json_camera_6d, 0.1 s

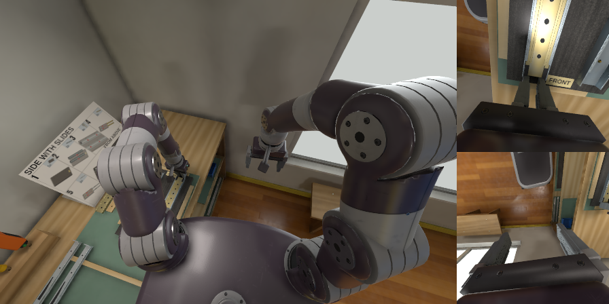R 120 45 639, 0 56 83, -99 -12 8, 94. L -232 112 929, 0 55 84, -96 -23 15, 17. Base. Camera 888, 0 -56 -83
{"right": {"position": [0.120, 0.045, 0.639], "rotation": [-0.146, 0.821, -0.552, -0.989, -0.121, 0.082], "gripper": 0.094}, "left": {"position": [-0.232, 0.112, 0.929], "rotation": [-0.276, 0.806, -0.524, -0.961, -0.231, 0.152], "gripper": 0.017}, "base": [0.000, 0.000, 0.000]}

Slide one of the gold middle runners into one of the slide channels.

{"right": {"position": [0.120, 0.045, 0.639], "rotation": [-0.146, 0.822, -0.550, -0.989, -0.120, 0.082], "gripper": 0.094}, "left": {"position": [-0.234, 0.117, 0.925], "rotation": [-0.276, 0.804, -0.526, -0.961, -0.230, 0.152], "gripper": 0.017}, "base": [0.000, 0.000, 0.000]}
